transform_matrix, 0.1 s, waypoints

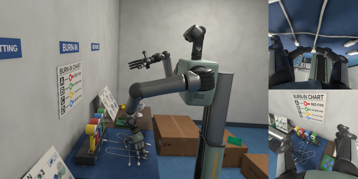R 448 -312 559, 81 49 -33, 51 -86 -1, 126, tips 0 -75 145, 23 74 147, 0 74 147, -23 74 147. L 346 51 18, -43 15 -89, -14 -99 -10, 10, tips 0 16 130, 23 -93 137, 0 -11 131, -23 -84 142. Base. Camera 403 1210 724, 3 -97 -23, -100 -4 5
right matrix: 0.285 0.512 0.810 0.448 0.163 -0.859 0.486 -0.312 0.945 -0.006 -0.328 0.559; gripper: 0.126; thumb: 0.000 -0.075 0.145; index: 0.023 0.074 0.147; middle: 0.000 0.074 0.147; ring: -0.023 0.074 0.147
left matrix: 0.892 -0.139 -0.430 0.346 -0.081 -0.985 0.150 0.051 -0.444 -0.099 -0.890 0.018; gripper: 0.010; thumb: 0.000 0.016 0.130; index: 0.023 -0.093 0.137; middle: 0.000 -0.011 0.131; ring: -0.023 -0.084 0.142
base: 0.000 0.000 0.000

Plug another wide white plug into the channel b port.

right matrix: 0.284 0.512 0.811 0.449 0.164 -0.859 0.485 -0.311 0.945 -0.005 -0.328 0.559
left matrix: 0.894 0.017 -0.449 0.355 0.060 -0.995 0.082 0.052 -0.445 -0.100 -0.890 0.032; gripper: 0.000; thumb: 0.000 0.006 0.124; index: 0.023 -0.091 0.139; middle: 0.000 0.002 0.124; ring: -0.023 -0.080 0.144
